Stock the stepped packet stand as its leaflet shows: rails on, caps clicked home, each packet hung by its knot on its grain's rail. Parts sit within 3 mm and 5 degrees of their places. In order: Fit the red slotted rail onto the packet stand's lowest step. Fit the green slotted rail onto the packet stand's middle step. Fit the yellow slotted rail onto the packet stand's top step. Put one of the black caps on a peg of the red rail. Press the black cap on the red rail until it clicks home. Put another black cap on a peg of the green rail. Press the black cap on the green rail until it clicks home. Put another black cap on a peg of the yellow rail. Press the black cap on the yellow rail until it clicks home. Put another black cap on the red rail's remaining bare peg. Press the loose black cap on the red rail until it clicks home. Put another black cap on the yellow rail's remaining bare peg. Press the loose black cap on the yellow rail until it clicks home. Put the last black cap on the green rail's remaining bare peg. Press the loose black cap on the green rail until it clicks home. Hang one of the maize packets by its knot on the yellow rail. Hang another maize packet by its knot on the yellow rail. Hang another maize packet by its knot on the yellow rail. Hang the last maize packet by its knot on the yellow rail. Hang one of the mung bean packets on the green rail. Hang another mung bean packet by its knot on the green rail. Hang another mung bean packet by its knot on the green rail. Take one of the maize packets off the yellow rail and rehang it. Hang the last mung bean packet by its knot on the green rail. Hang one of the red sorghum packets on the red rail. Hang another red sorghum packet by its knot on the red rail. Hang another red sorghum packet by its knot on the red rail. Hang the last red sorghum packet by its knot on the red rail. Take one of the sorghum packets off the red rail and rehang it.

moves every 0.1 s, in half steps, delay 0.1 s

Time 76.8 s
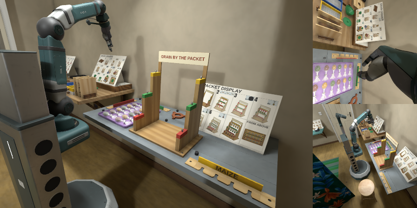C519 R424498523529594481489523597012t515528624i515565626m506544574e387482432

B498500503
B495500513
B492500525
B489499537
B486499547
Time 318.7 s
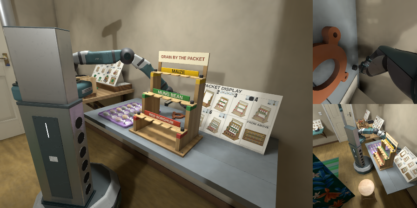C519 R569601513564566460553501585000t514540625i524548625m506550625e456508493

R507512496
R501512499
R500508500
R496508501
R483506508501500501500
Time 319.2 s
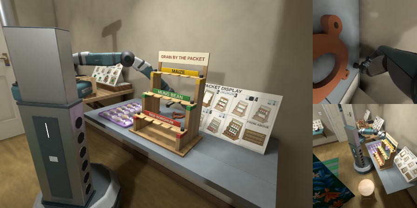C519 R572603511564565459553501585000t514540625i523547625m506550625e457512492

R473506515503500503500
R467506521503498503500
R466506522503498503500i502504501
R467506521503498503500
R467506521503498503500t500503499
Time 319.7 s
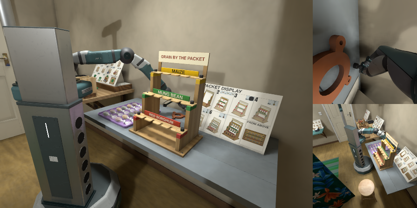C519 R566603515564566461552500585000t514540625i523547624m506550625e456506494

R467506521501498504500
R467506521503498506500t500502499
R466506522
R466506522503498503500
R467506521503498503500t500504499m500499500
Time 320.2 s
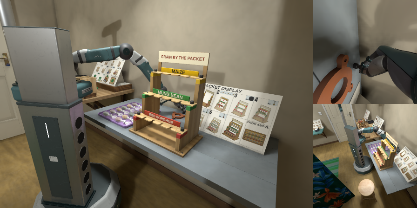C519 R557603521563569464551498586000t514539624i523547624m506550625e454500497

R467506521501498504500i501504501
R467506521501498504500
R467506521504498504500t500503499
R467506521
R467506521501498504500
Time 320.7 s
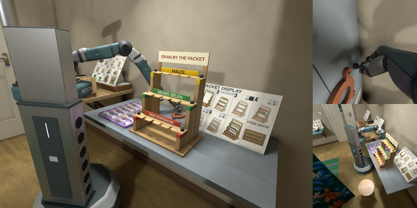C519 R549603527563571467549497587000t514539625i523547624m506550625e451496500

R467506521501498504500t500504498
R473498515501498504500
R486484508
R496468504
R499460501
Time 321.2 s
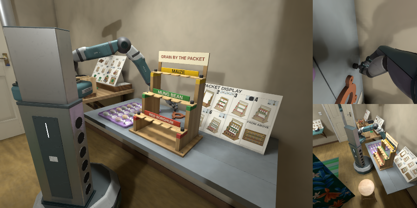C519 R543602531561573469548497588000t514540624i523547625m506550625e449491502

R500466500
hold
hold
hold
Ri501503500
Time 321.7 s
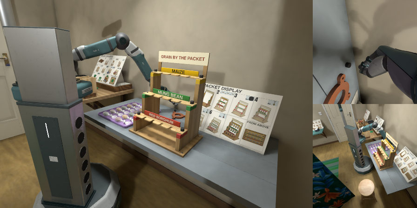C519 R543595531561573469548497588000t514540624i523548625m506550625e447487501

R500500497504504501500t500502499i502508502m500500499
R501504490511512509500t500495501i503511502m500508501
R502506482521524519500t500486501i502519502m500514501
R504506476534538528500t499482501i501519501m501518501
R509500477544548536500t500486500i500515499m500514500
